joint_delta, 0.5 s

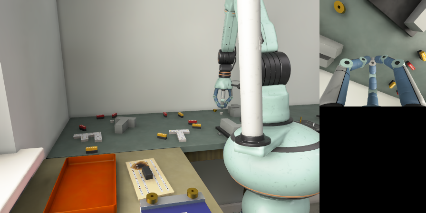R joints 42 21 125 12 28 -113, 274 -265 85, 1 0 -100, 50 87 1, 12, tips 0 -14 145, 12 7 145, -13 7 145. Torso joints 280. Base. Camera -327 775 381, 70 -67 -25, -70 -72 0

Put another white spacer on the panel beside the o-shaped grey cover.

R683475589545460352488t500509496i490494494m512493494
